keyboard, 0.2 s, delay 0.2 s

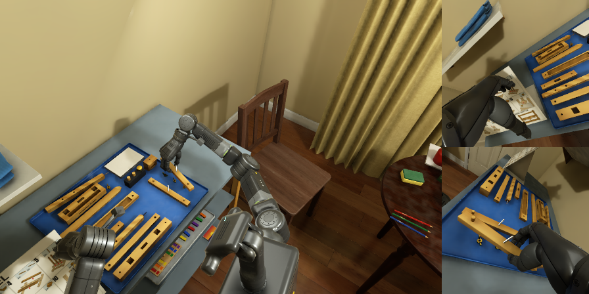R -137 1066 896, 1 100 0, -72 0 -69, 18, tips 15 32 124, 23 65 125, 6 64 125, -10 43 56, -22 41 51. L -327 882 400, 0 100 0, 91 0 -42, 96, tips 15 12 123, 21 -106 124, 4 -106 125, -13 -107 122, -28 -104 102. Base. Camera 1137, 5 72 70, 100 -7 0

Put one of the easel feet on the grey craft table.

R> d13 f15 w24 x15
